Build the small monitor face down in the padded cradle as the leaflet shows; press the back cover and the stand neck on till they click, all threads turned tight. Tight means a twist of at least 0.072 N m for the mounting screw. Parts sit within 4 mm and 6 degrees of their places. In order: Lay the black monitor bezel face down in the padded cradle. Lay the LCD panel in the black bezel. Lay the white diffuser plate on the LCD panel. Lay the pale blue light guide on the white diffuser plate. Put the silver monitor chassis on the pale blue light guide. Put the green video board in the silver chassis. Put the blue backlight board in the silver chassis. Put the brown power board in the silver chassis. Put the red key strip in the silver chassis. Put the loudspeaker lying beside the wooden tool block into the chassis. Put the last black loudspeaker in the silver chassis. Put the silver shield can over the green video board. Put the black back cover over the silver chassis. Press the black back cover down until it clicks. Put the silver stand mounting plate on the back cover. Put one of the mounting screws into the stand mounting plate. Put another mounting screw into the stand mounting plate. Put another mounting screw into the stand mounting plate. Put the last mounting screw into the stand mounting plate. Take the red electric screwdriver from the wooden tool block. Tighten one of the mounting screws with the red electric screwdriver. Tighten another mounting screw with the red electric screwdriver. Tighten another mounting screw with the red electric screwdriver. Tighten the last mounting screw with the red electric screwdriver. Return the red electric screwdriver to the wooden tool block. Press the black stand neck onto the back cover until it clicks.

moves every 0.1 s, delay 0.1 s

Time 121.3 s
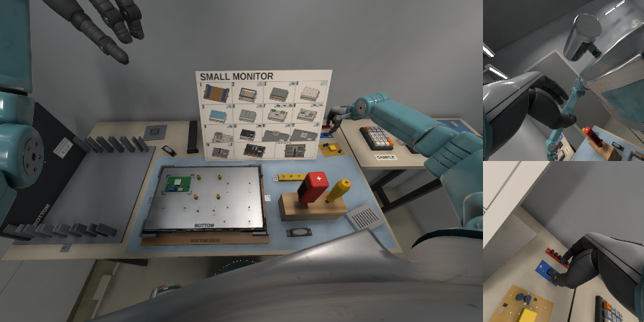C555 R600633388500600500498500600015t515526625i515568626m506543575e611568295 L465520308557576468433565537034t515478624i521428625m504429625e415547283 E484554

R500500500 L500481500e498481499
L500514500e491507497
L499530501e488521495
L499528500e491520496
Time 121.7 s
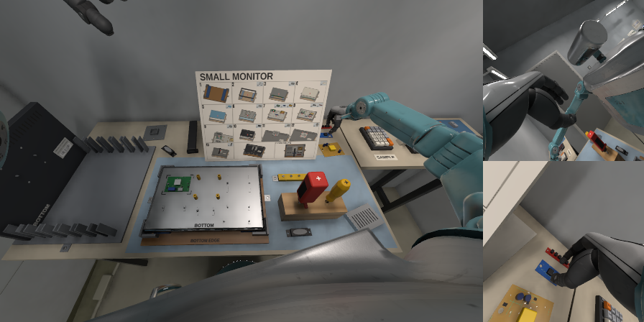C555 R600633388500600500498500600015t515526625i515568626m506543575e611567295 L465516308556576468433565537034t515478624i521428625m504429625e413537282 E484554

L501516500
hold
L500501500
hold
R500501500
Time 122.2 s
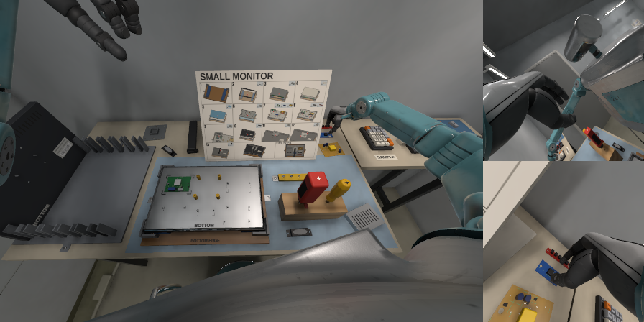C555 R600633388500600500498500600015t515526625i515568626m506543575e611568295 L465521308557576468434565537034t515478624i521428625m504429625e411543281 E484554

R500506500
R500513500
R499516500
R499516500
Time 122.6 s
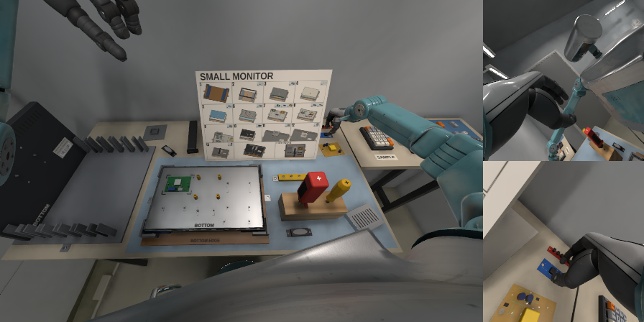C555 R600637388500600500498500600015t515526625i515568626m506543575e610569295 L465521308557576469433565537034t515478624i521428625m504429625e411543281 E484554

R500512500500499500500
R501509500
hold
hold
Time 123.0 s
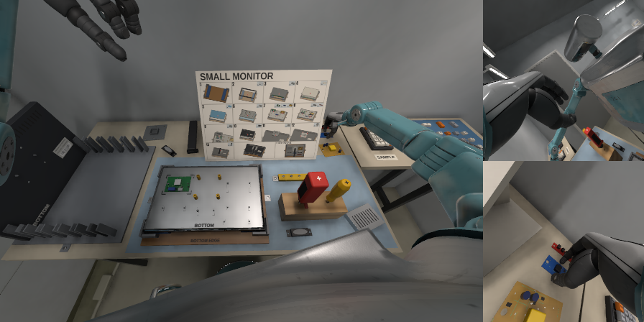C555 R600641388500600500497500600015t515526625i515568626m506543575e607571296 L465521308557576469433565537034t515478624i521428625m504429625e411543281 E484554

hold
Rt500505500i500494500
hold
Rt500505500
Rt500505500i501494500
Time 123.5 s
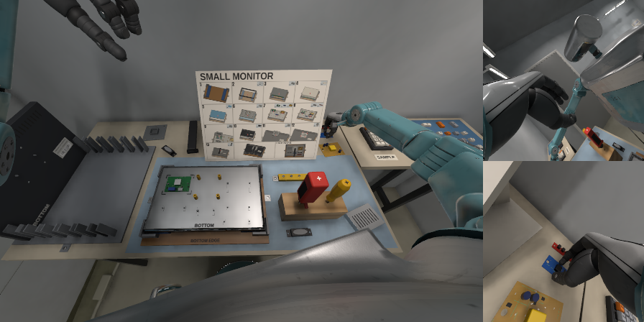C555 R600641388500600500497500600008t515529625i515563626m506543575e607571296 L465521308557576469433565537034t515478624i521428625m504429625e411543281 E484554

Rt500505500i501494500
Rt500505500i501494500
Rt500504498i501496498m500500499
Rt500508497i501491496m500500497
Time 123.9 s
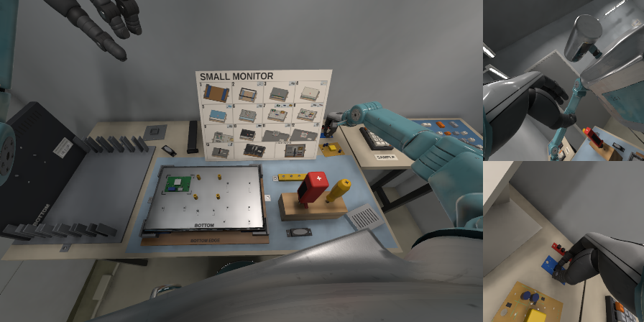C555 R600641389500600500497500600005t516532625i516560627m506543575e607571296 L465521308557576469433565537034t515478624i521428625m504429625e411543281 E484554

Rt501512496i502487495
Rt501513496m500500497
Ri501491497m500500497
Ri501491497m500500497
Rm500500497
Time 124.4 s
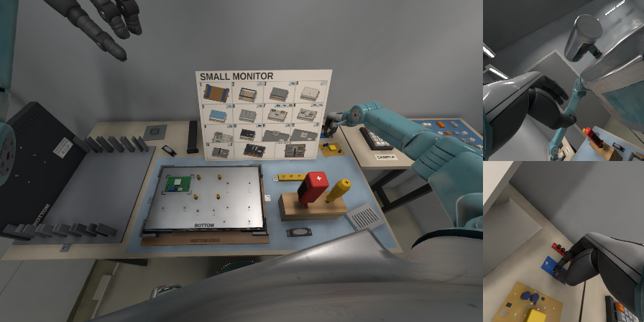C555 R600641388500600500497500600002t515533624i516557625m506543570e607571296 L465521308557576469433565537034t515478624i521428625m504429625e411543281 E484554

hold
Rm500500497
R500494500
R500483500m500500497
R500467500500499500500
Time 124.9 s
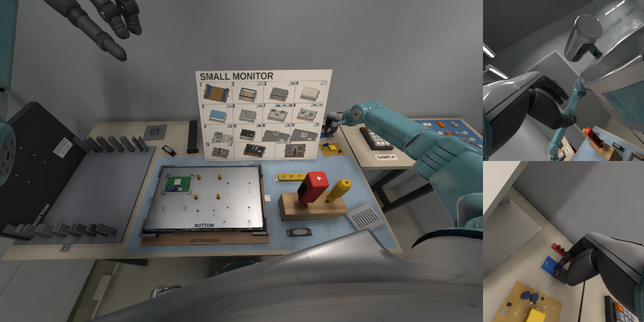C555 R600639388500600500497500600002t515533624i516557625m506544567e608571296 L465521308557576468433565537034t515478624i521428625m504429625e411543281 E484554

R500452500500497500500m500500497
R500440501500494500500
R499433500500492500500
R498433497499491500500m500501499
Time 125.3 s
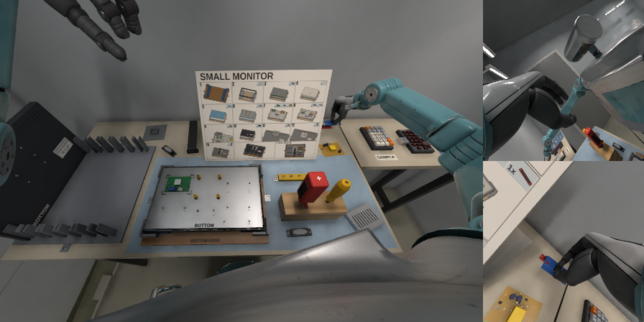C555 R600618389500600500491500600002t515534624i516557625m506544564e614563294 L465521308557576468433565537034t515478624i521428625m504429625e411543281 E484554

R496438493499490500500
R490449484500488500500
R483462472500486501500
R476476460499483501500
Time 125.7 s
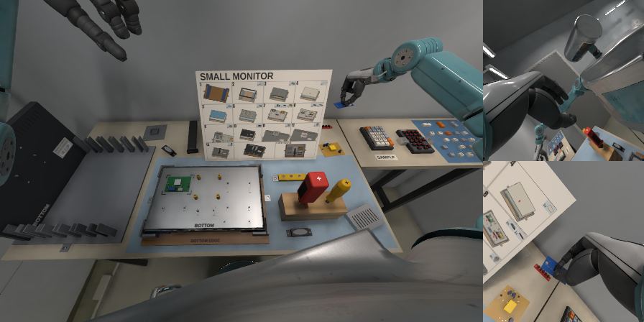C555 R597594384501600501476500597002t515534624i516557625m506545563e619554292 L465521308557576468434565537034t515478624i521428625m504429625e411543281 E484554

R470489450499481500500
R463497446499479500500
R457500446499479501500
R452501450499479501500
